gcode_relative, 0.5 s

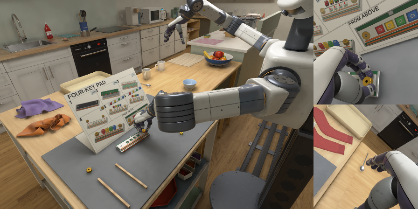R 615 -109 400, 0 0 -100, 100 0 0, 96, tips 15 -12 123, 21 106 124, 4 106 125, -13 107 122, -28 104 102. L 559 289 45, -1 0 -100, -95 -30 1, 12, tips 16 -34 124, 23 -59 124, 6 -62 125, -10 -42 57, -22 -41 52. Base. Camera 99 828 633, 49 -70 -53, -83 -56 -3

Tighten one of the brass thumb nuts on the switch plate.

T2 G91 G1 X-1.4 Y0.8 Z0.1 A0.1 B-0.2 C-36.4 S0.0
T2 M100 (thumb) 0.5 -5.8 -1.6
T2 M100 (index) -0.3 3.2 -0.7
T2 M100 (middle) -0.7 2.8 -1.4
T2 M100 (ring) -0.9 -1.0 0.3
